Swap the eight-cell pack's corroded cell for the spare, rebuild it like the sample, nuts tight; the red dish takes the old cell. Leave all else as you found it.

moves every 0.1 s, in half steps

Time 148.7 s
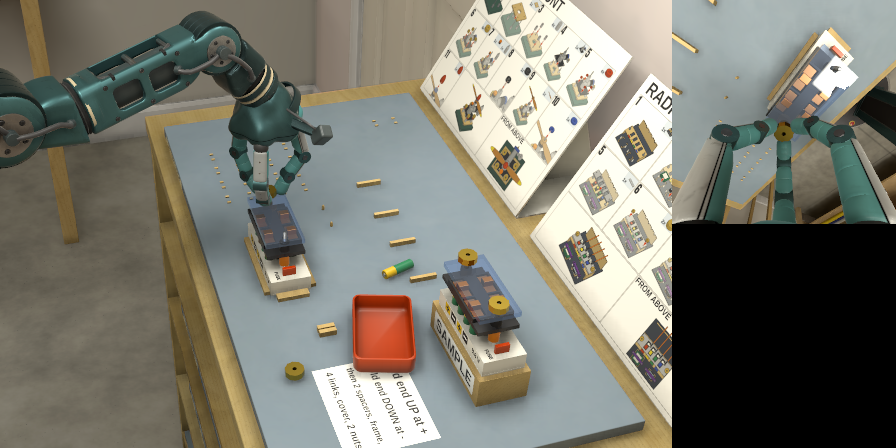C537 R480699532500600500409500459019t500482652i516509652m486508651e410645487

R500504500500506500500t500499500i501500500m499500500
R500500500500516500500t500498500i501501500m499501500
R498500501498552501500i501501499m499501499
R500500500498588501500t500497500i502501500m498501500
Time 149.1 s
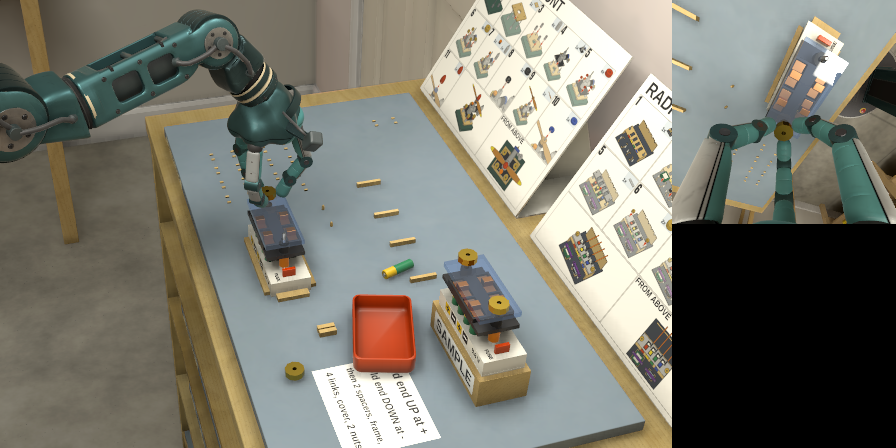C537 R480699532499600500403499476022t500480652i517510652m484509652e410644489

R500500500500606500500t500497500i502501500m497502500
R500502500500610500500i502501500
R501500502500610500500m498501500
R503500501500610500500t500499500i502501500m498501500
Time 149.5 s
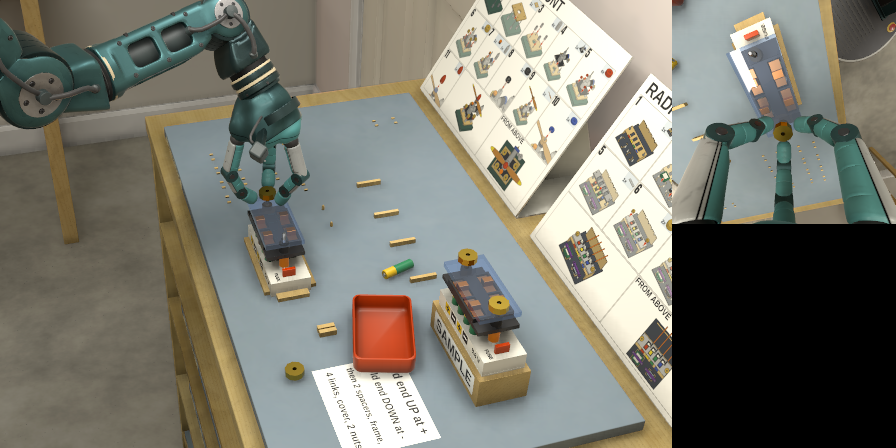C537 R480699532499600501421499561028t500477652i519511652m481511652e416639497

R503500501500610500500t500499500
R501500502498610501500t500499500
R501498502498606501500
R502498499500598500500
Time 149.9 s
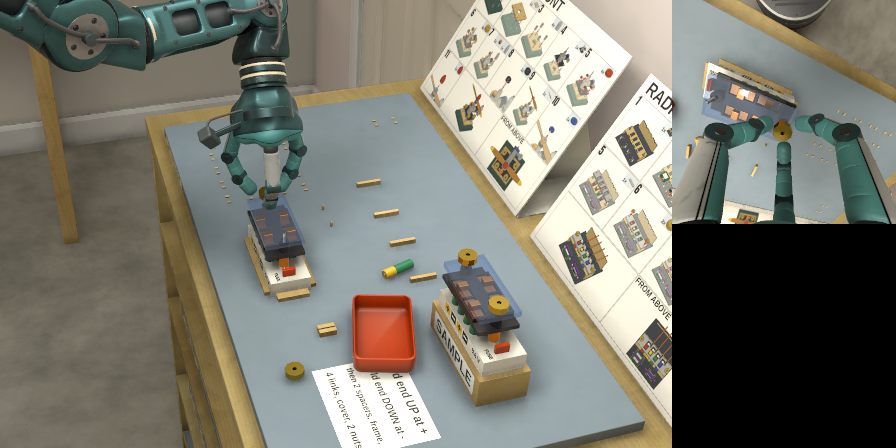C537 R480699532500600501488499599031t500476652i521512652m480512652e428626507

R501500497500566500500
R499500498498528501500
Rm499500500
hold
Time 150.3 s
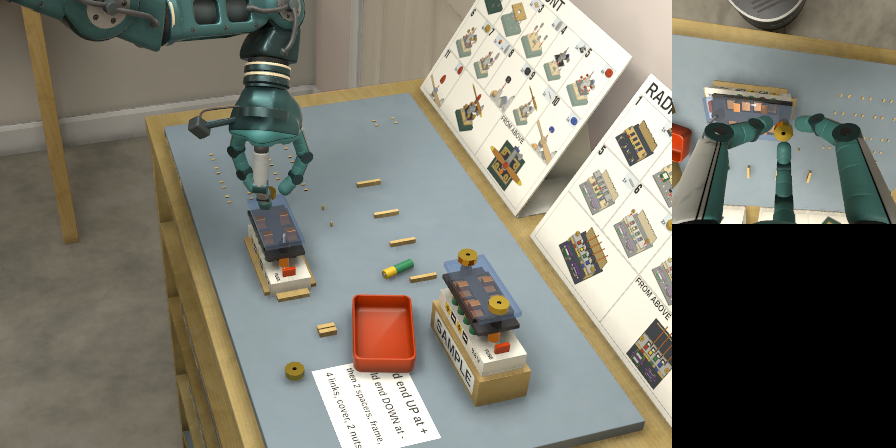C537 R480699532500600500510500600031t500476652i521512652m479512652e434618510

Rt500501500m500500501
R500500500500498500500t500507500i495497500m505497500
Rt500508500i493496500m507496500
R499500498500494500500t500503499i495497499m504497498
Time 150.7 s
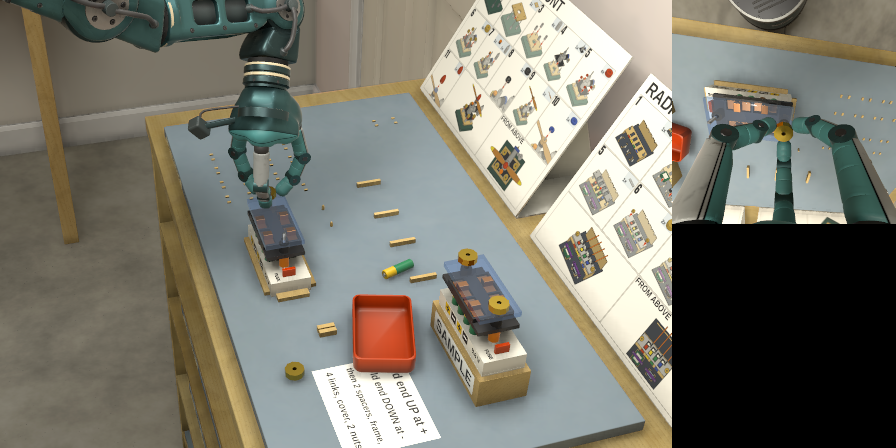C537 R480699532500600500508500600021t500481653i516509652m484509652e434619510

R500500500500488500500t500505497i493496496m507496496
R499500503502456499500t500509495i489494494m510494494
R501498502502416499500
R498498501500394500500t500510496i490494495m510494495
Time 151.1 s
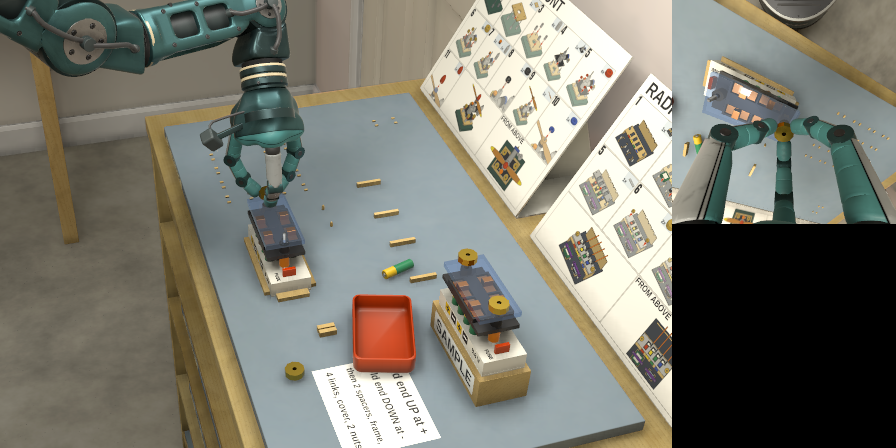C537 R480699532499600501466499594018t500482651i515509651m485508651e427627506

R498498501500390500500
R498498501500390500500
R498498501502390499500t500509496i489493494
R497498499502390499500
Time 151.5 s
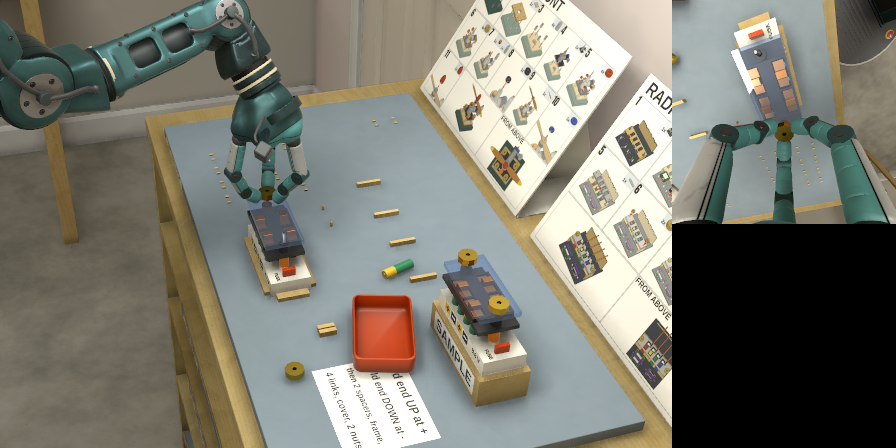C537 R480699532498600500408498540018t500482652i515509651m486508651e416639497

R497498499502390499500
R497498499502390499500
R500498500502392499500
R502498499501426497500
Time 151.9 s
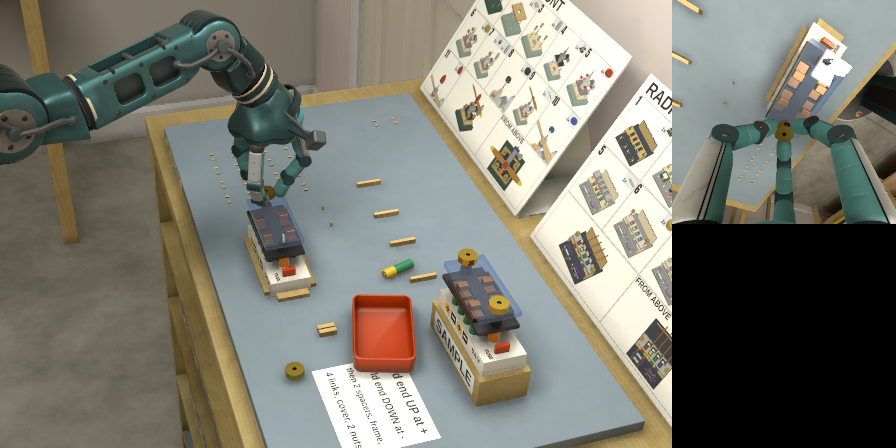C537 R480699532499600500407499463018t500482651i515509651m486508651e410644488

R502498499501470497500
hold
hold
hold
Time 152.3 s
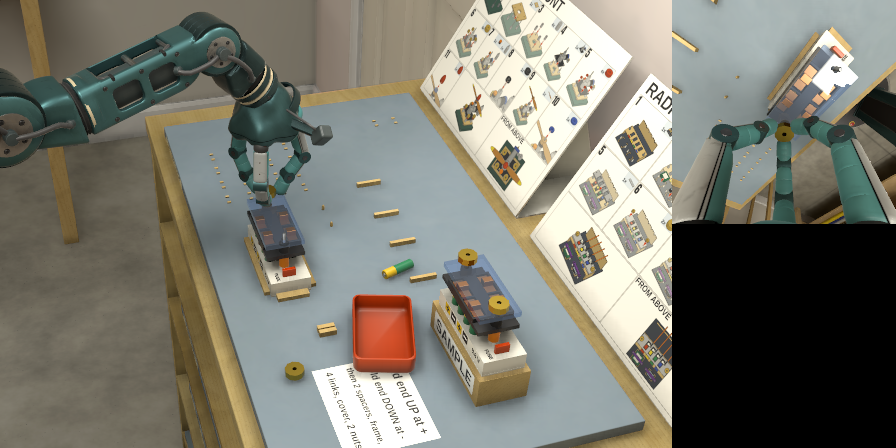C537 R480699532500600500409500458018t500483651i515509651m486508651e410645487

R499494498
R499490498
hold
R498498501
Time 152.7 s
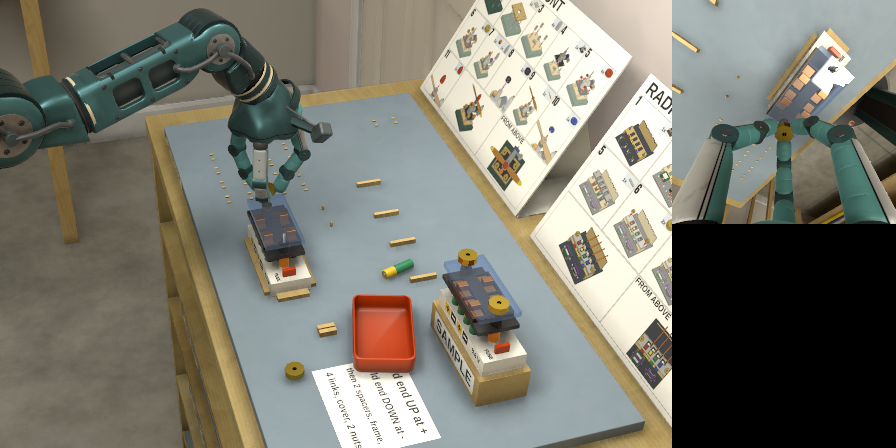C537 R480697532500600500409500458018t500483651i515509651m486508651e410645487

hold
hold
R500498500
R501494497
R501488493500504500500
